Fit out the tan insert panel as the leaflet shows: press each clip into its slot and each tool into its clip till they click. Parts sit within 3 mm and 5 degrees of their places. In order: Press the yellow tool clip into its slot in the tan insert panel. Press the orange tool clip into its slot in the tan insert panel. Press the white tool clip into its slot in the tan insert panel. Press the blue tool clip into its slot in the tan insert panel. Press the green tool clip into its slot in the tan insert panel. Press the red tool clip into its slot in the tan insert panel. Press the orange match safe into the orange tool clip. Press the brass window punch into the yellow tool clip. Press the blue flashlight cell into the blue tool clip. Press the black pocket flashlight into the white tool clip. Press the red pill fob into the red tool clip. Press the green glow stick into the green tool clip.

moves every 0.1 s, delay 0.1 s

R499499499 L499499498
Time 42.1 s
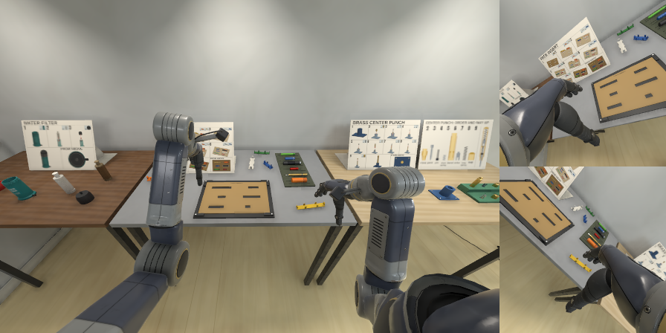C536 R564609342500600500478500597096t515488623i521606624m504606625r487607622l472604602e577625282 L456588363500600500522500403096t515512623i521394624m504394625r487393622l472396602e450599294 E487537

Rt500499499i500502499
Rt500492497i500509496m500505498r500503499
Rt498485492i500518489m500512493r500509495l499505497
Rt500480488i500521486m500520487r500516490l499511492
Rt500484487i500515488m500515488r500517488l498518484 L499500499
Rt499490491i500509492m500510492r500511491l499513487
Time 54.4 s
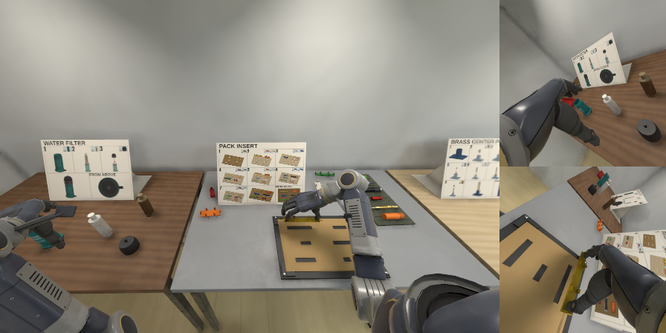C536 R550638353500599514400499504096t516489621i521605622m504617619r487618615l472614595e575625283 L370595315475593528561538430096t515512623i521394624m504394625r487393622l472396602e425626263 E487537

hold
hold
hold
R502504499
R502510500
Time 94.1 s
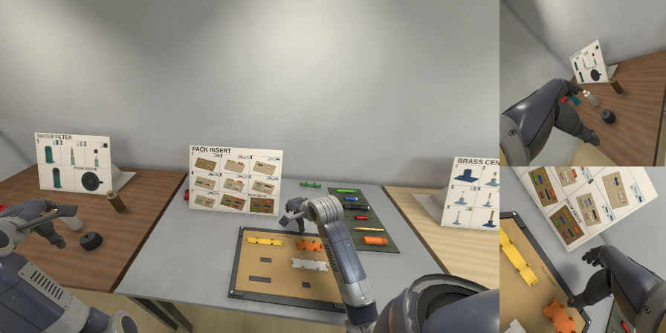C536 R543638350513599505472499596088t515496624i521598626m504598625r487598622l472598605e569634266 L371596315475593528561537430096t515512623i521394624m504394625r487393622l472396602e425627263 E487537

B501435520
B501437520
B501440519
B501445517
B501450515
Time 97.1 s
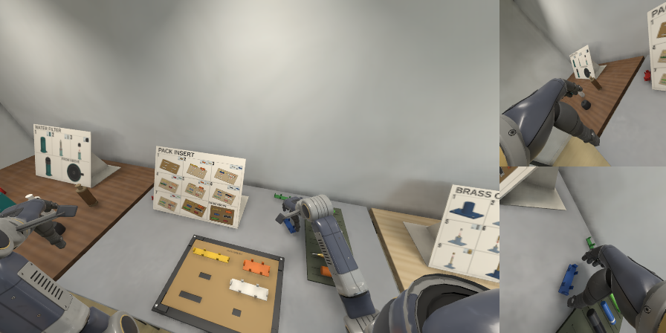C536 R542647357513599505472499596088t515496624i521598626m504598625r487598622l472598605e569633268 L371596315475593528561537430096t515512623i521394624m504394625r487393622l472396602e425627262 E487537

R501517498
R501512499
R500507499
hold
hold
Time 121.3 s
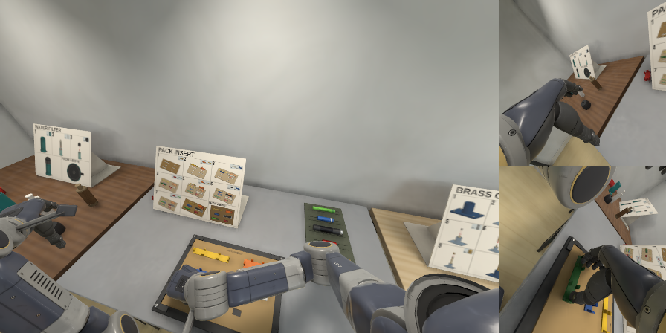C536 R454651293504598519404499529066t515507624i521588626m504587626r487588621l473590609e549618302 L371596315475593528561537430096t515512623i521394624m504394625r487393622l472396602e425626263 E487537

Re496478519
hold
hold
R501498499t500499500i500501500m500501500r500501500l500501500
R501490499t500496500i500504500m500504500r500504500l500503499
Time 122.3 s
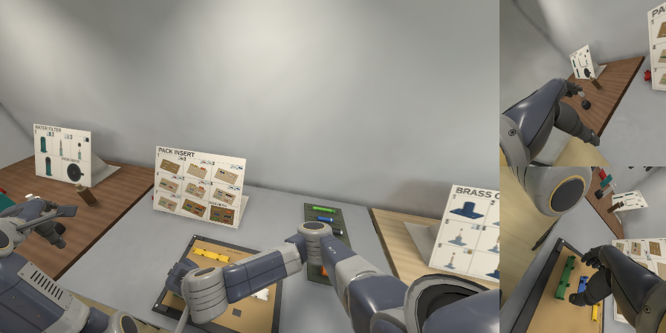C536 R456642295507598519409498541074t515503624i521591626m504591626r487592621l472593608e545609311 L371596315475593528561537430096t515512623i521394624m504394625r487393622l472396602e426627262 E487537

R515491515502518499500
R516495515502518499500
R516497515502518498500
R516498516502517498500
R516498517502517498500e500499501
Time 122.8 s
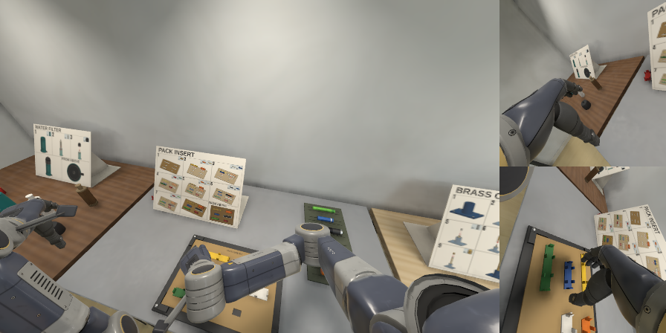C536 R464638304516597518428498569074t515503624i521591626m504591626r487592621l472593608e543609311 L371596315475593528561537430096t515512623i521394624m504394625r487393622l472396602e426627263 E487537

R517499517502518498500e499499501
R517500516502518498500e499501499
R516500516501518498500e499502498
R516499516501518498500e499501499
R516500516501517498500
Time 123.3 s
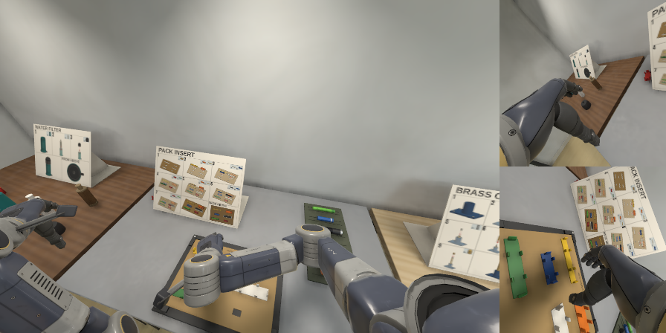C536 R473638313524596514456498590074t515503624i521591626m504591626r487592621l472593608e543610310 L371596315475593528561537430096t515512623i521394624m504394625r487393622l472396602e426627262 E487537

R516500516501517498500e500490508
R516500516501518498500e499467524
R517500517501518498500e499454529
R517499517501517497500e499458523
R514499513500514498500e498470514
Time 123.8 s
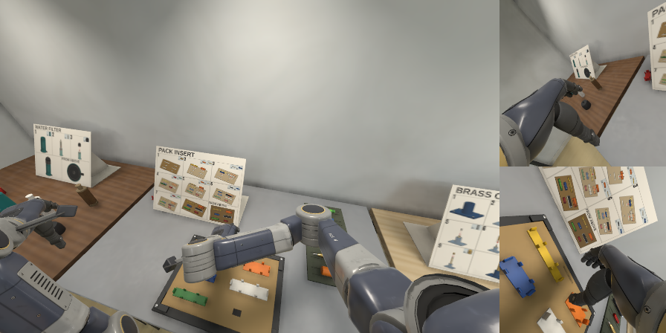C536 R482639323531595506489498599074t515503624i521591626m504591626r487592621l472593608e543599318 L371596315475593528561537430096t515512623i521394624m504394625r487393622l472396602e426627262 E487537

R510499509500511499500e499481508
R506499506500507499500e499490504
R504499503500503499500e499495502
R502500500500501500500e500498501
hold
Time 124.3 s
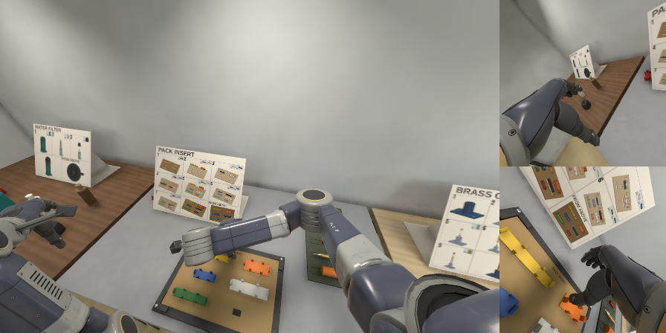C536 R486638327534594501504498600074t515503624i521591626m504591626r487592621l472593608e542589322 L371596315475593528561537430096t515512623i521394624m504394625r487393622l472396602e426626263 E487537

R501499499
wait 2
B501504500
B502511500
B504518500
B506526500
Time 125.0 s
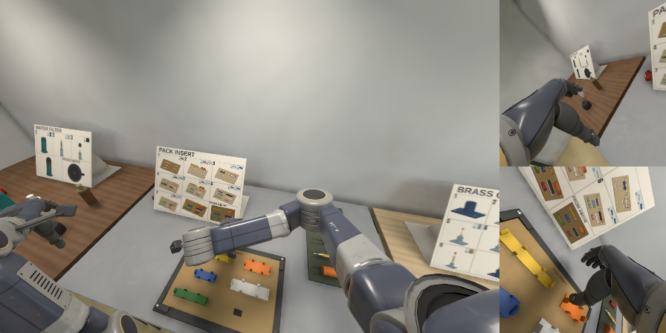C536 R486638327533594501504498600074t515503624i521591626m504591626r487592621l472593608e541588322 L370595315475593528560538430096t515512623i521394624m504394625r487393622l472396602e424626262 E487537

B508533500
B509539499
B511544499
B512550499
B513554500
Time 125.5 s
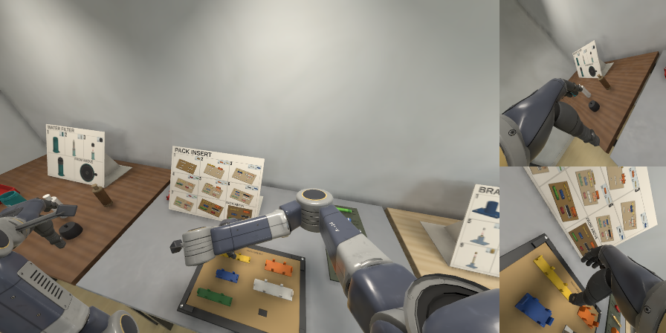C536 R486638327534594501504498600074t515503624i521591626m504591626r487592621l472593608e542588323 L371596315475593528561537430096t515512623i521394624m504394625r487393622l472396602e425626263 E487537

B513558500
B514561499
B514563499
B515563500
B515564500
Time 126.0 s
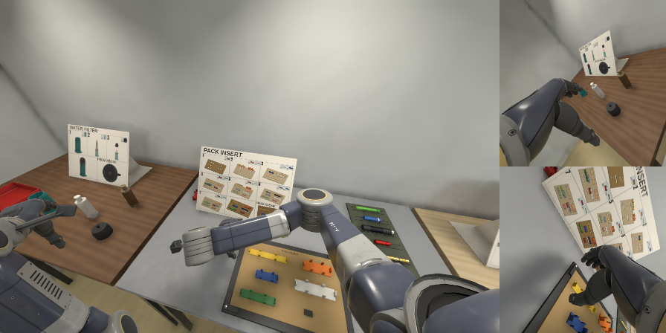C536 R486638327534594501504498600074t515503624i521591626m504591626r487592621l472593608e543588322 L371596315475593528561537430096t515512623i521394624m504394625r487393622l472396602e425626263 E487537

B515563499
B514562499
B514559499
B513556499
B512552500
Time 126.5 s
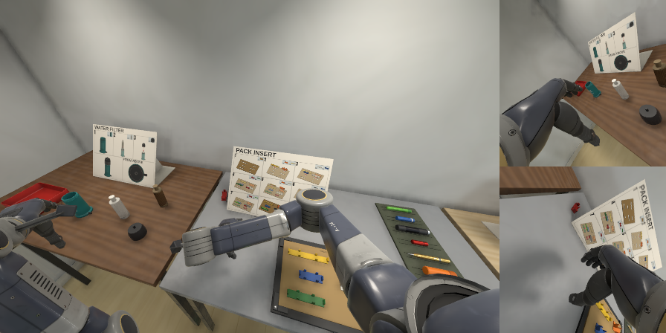C536 R487638327534594501504498600074t515503624i521591626m504591626r487592621l472593608e543588322 L371596315476593528561537430096t515512623i521394624m504394625r487393622l472396602e426626263 E487537

B511547500
B510541500
B508535499
B506528499
B505521500
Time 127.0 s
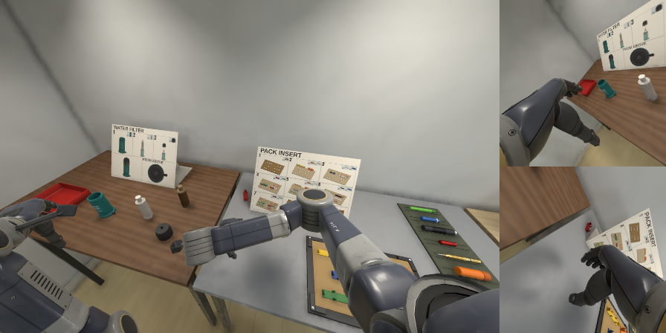C536 R487638327534594501504498600074t515503624i521591626m504591626r487592621l472593608e544588322 L371596315476593528561537430096t515512623i521394624m504394625r487393622l472396602e426626263 E487537

B504514500
B502507500
hold
hold
hold
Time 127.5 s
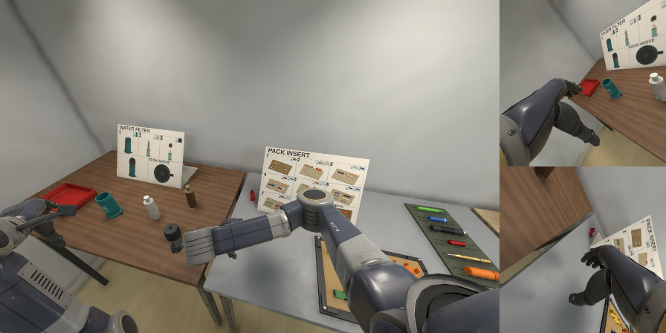C536 R487638327534594501504498600074t515503624i521591626m504591626r487592621l472593608e544588322 L371596315476593528561537430096t515512623i521394624m504394625r487393622l472396602e426626263 E487537

hold
hold
hold
hold
hold
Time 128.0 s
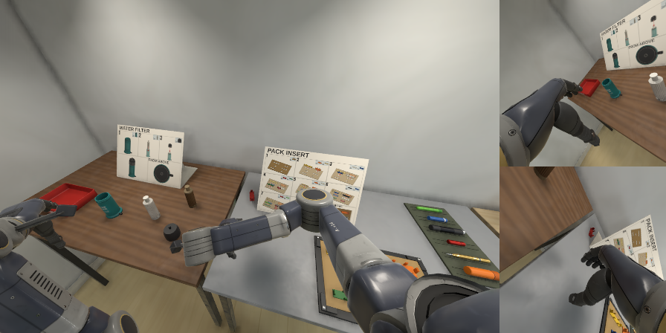C536 R486638327534594501504498600074t515503624i521591626m504591626r487592621l472593608e543588322 L371596315476593528561537430096t515512623i521394624m504394625r487393622l472396602e426626263 E487537

E496502
E476510
E446522
E419533
E408537
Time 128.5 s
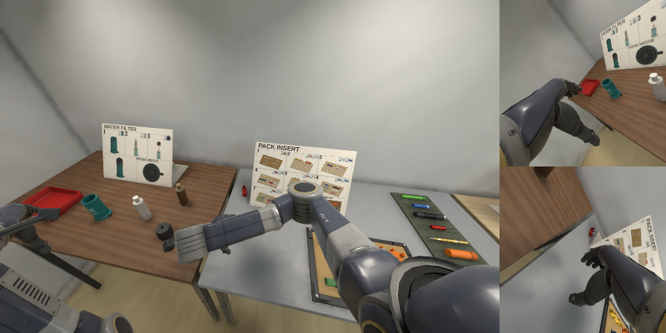C539 R477637326533594504495498600074t515503624i521591626m504591626r487592621l472593608e534588326 L363595303473593526567537436096t515512623i521394624m504394625r487393622l472396602e423626256 E482539

E419533
E448521
hold
hold
hold
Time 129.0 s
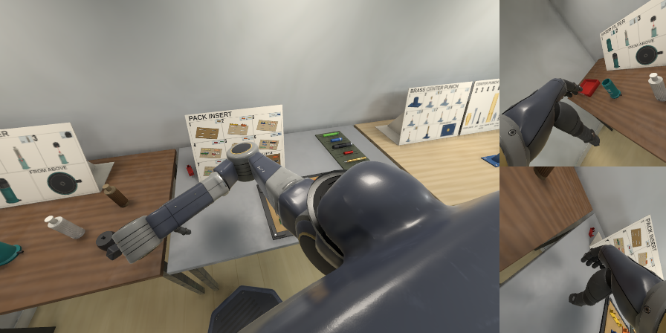C547 R444634313530594516458498591074t515503624i521591626m504591626r487592621l472593608e496585334 L346592250465593514586537465096t515512623i521394624m504394625r487393622l472396602e418623228 E461548

hold
hold
hold
R498499508e501491504
R495499517e502482508
R492499526e503474511
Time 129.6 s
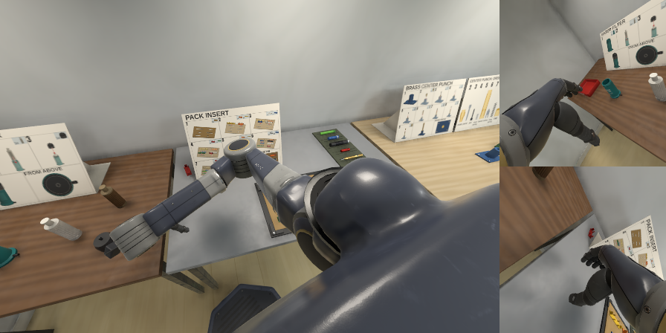C547 R442634315530594517457497590074t515503624i521591626m504591626r487592621l472593608e495583335 L346592249465593514586537465096t515512623i521394624m504394625r487393622l472396602e418623227 E460548

R488500534e506476511
R485499541e509484509
R485499545e510492507
R485499546e507494505
R484499546
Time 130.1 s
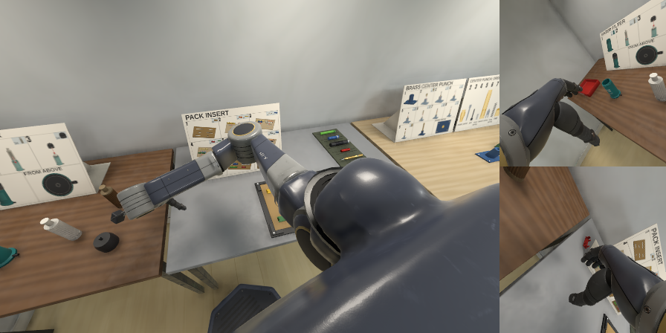C547 R434634336530594516458498591074t515503624i521591626m504591626r487592621l472593608e498573340 L346592249465593514586537465096t515512623i521394624m504394625r487393622l472396602e418623227 E460548

R483499546
R484499546501499501500
R486500547
R489500548
R494500548
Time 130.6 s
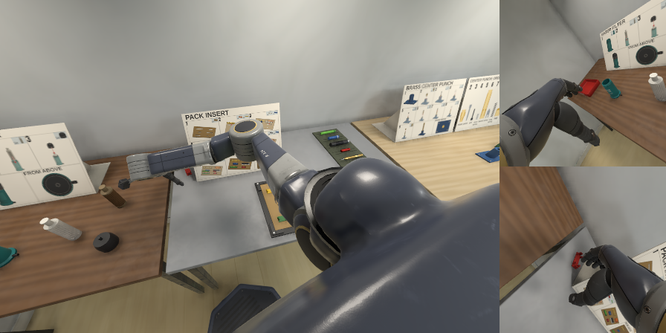C547 R425634363530594517457498590074t515503624i521591626m504591626r487592621l472593608e499572340 L346592248465593514586537465096t515512623i521394624m504394625r487393622l472396602e418622227 E460548

R498502546
R501508535
R502513522
R502513510e497504497
R501508502
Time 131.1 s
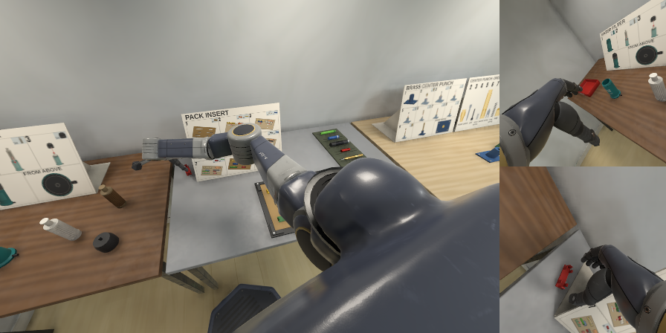C548 R424638382530594517457498590074t515503624i521591626m504591626r487592621l472593608e498574339 L346592248465593514586537465096t515512623i521394624m504394625r487393622l472396602e418622227 E460548

R501503499
hold
hold
R501500499
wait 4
R501499499
hold
hold
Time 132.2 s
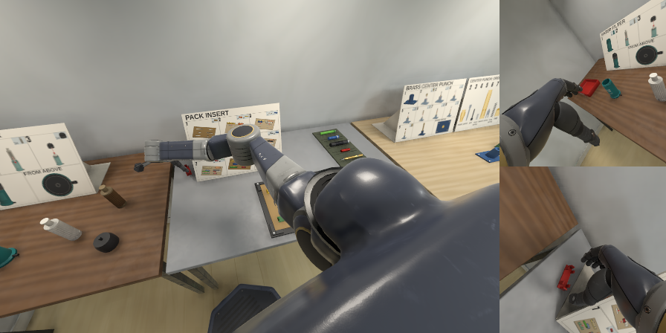C547 R423640382529594517457497590074t515503624i521591626m504591626r487592621l472593608e497574339 L346592248465593514586537465096t515512623i521394624m504394625r487393622l472396602e418623227 E460548

R502509499501500498500
R503518500501500497500
R502520500501500498500
R501517500
R501512499
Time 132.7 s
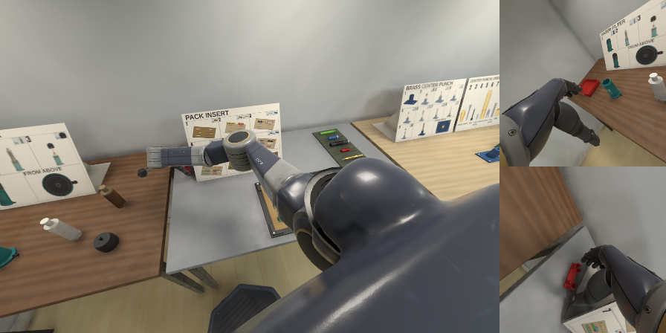C547 R424647383533593518457497590074t515503624i521591626m504591626r487592621l472593608e495577336 L346592248465593514586537465096t515512623i521394624m504394625r487393622l472396602e419623227 E460548

R501505500
R502502499
hold
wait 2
Rt500508500i500493500m500492500r500491500l500492501
Rt500512500i500490500m500488500r500488500l500488501
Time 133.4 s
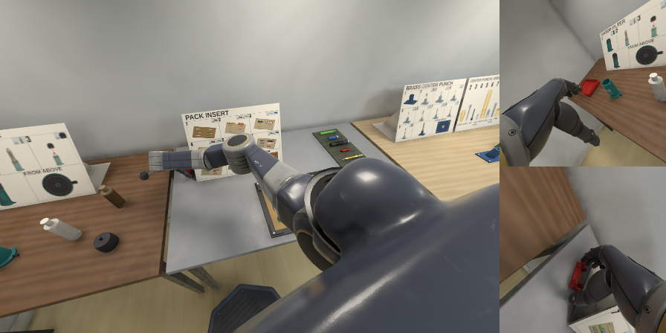C547 R424650382532593518457497590074t515503624i521591626m504591626r487592621l472593608e494580335 L346592248465593514586537465096t515512623i521394624m504394625r487393622l472396602e418623227 E460548

Rt500511500i500490500m500488500r500488500l500488501
Rt500510500i500490500m500489500r500489500l500495500
Rt500497500i500501500m500494500r500495500l500495500
Rt501501500i499500500m500500499l500498500
Rt501509499i499497499m500500499
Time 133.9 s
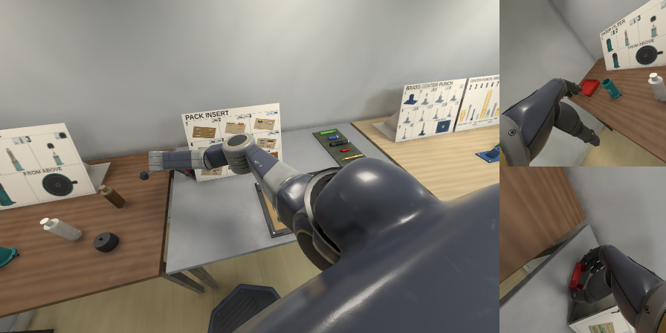C547 R424650382532593518457497590054t514511625i521583626m504576626r488576622l473579609e494580335 L346592248465593514586537465096t515512623i521394624m504394625r487393622l472396602e418623227 E460548

Rt501517498i500493499m500499499
Rt501518498i500491499m500496499
Rt501518498i500488499m500493499r500498500l500498500
Ri499486499r500497500l500497500
hold
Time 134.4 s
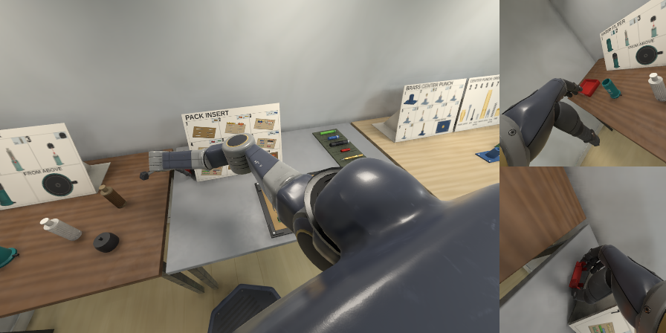C547 R424650382532593518457497590051t515514624i522585625m504575625r487576621l472577609e494580335 L346592248465593514586537465096t515512623i521394624m504394625r487393622l472396602e418623227 E460548

Rm500498500
R501494500
R501486500
R502478498500497500500
R503473495500492500500e514485512
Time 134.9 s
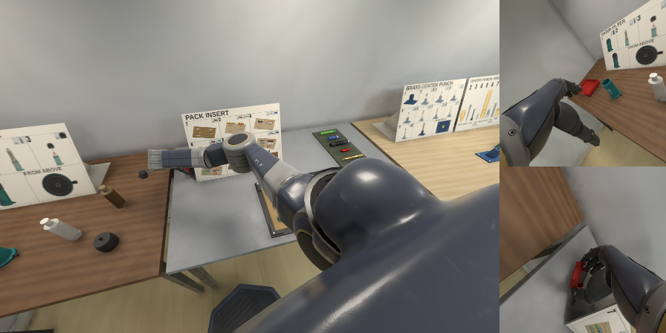C547 R424647382532593518457497590050t515514624i521585625m503573625r488573621l472575609e495578336 L346592248465593514586537465096t515512623i521394624m504394625r487393622l472396602e419623227 E460548

R504473489500487500500e520483515
R507477481500484500500
R510484474500483500500
R511491470500483500500
R511496468499483500500
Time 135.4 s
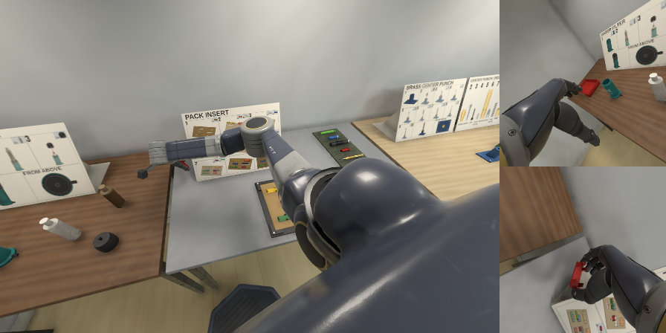C548 R426635375527593526436497577050t515514624i521585625m503573625r488573621l472575609e508571344 L346591248465593514586537465096t515512623i521394624m504394625r487393622l472396602e418622227 E460548

R511498468499483500500e523497506
R512500468500483499500e521496505
R513500468500482500500e521497504
R513500469499482500500
R514499470499483500500
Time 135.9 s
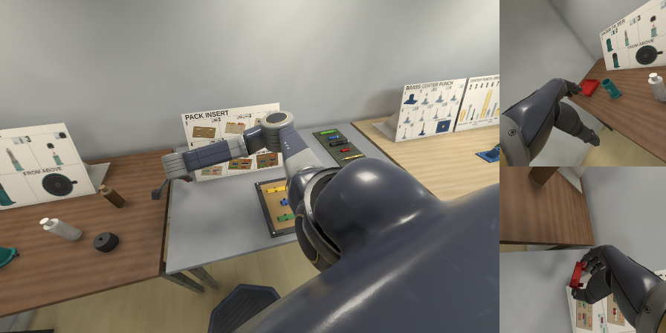C547 R432634357516593534414497551050t515514624i521585625m503573625r488573621l472575609e521570348 L346592248465593514586537465096t515512623i521394624m504394625r487393622l472396602e418623227 E460548

R515500469500483500500
R514500469500483500500e517496501
R514500469499483499500e516494501
R515499470499483500500e517494500
R515499470500483500500e516494500
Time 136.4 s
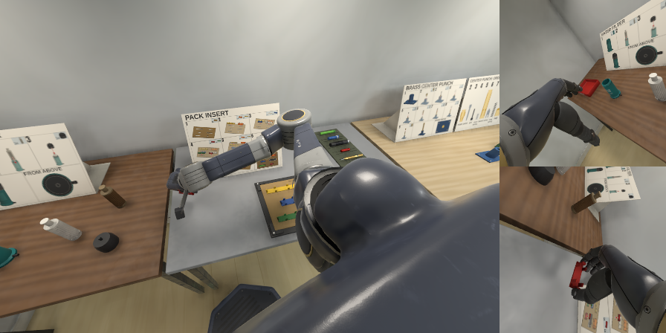C547 R439634341505593537402497519050t514514624i521585625m503573625r488573621l472575609e533568349 L346592249465593514586537465096t515512623i521394624m504394625r487393622l472396602e418623227 E460548

R515499470500483500500e515492500
R513500473499484500500
R511500478499488500500
R508500485500492500500
R504500491500495500500
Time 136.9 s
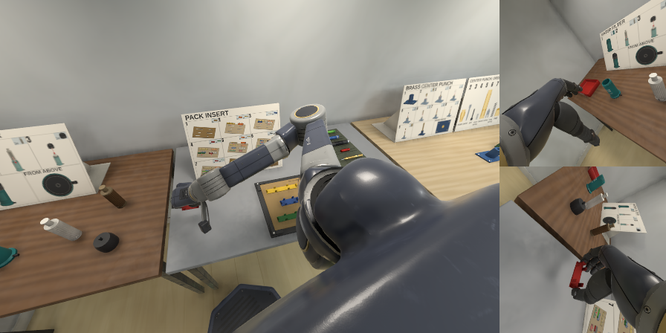C547 R446634326493593536401497489050t515514624i521585625m503573625r488573621l472575609e541565349 L345592249465593514586537465096t515512623i521394624m504394625r487393622l472396602e418623227 E460548

R502500495
R501499498500499499500
R501499500
hold
hold
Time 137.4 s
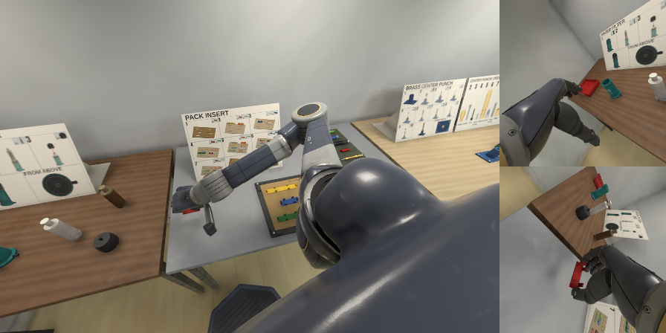C547 R447634323492593536401498484050t514514624i521585625m503573625r488573621l472575609e541564349 L345592249465593514586537465096t515512623i521394624m504394625r487393622l472396602e418623227 E460548

B499498500
B496494500
B491488500
R503499499500500501500 B485481501
B481475501
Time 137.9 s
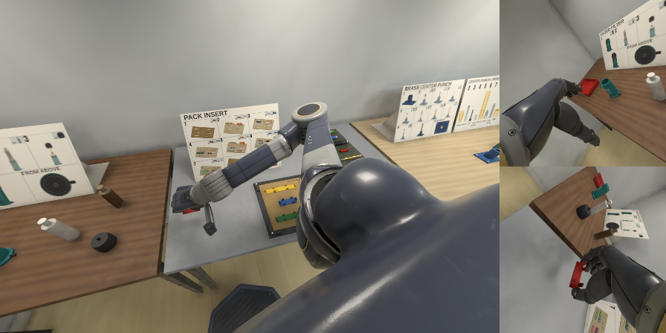C547 R447634323493593536401498484050t514514624i521585625m503573625r488573621l472575609e543564349 L346592249466593514586537465096t515512623i521394624m504394625r487393622l472396602e420623227 E460548

B477469500
B473464500
B469459501
B466456501
B463452501
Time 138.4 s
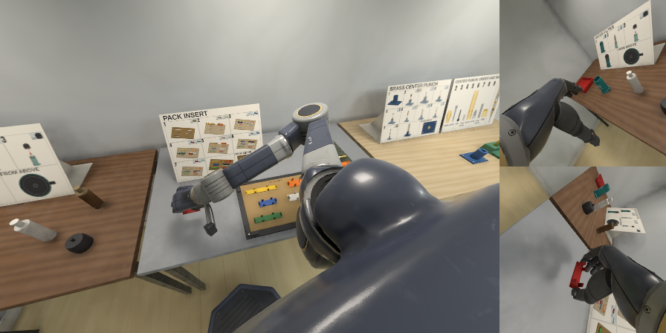C547 R447634323492593536401497484050t515514624i521585625m503573625r488573621l472575609e542564348 L346592249465593514586537465096t515512623i521394624m504394625r487393622l472396602e419623227 E460548

B462449501
B460447501
B459446501
B459445502
B459445502
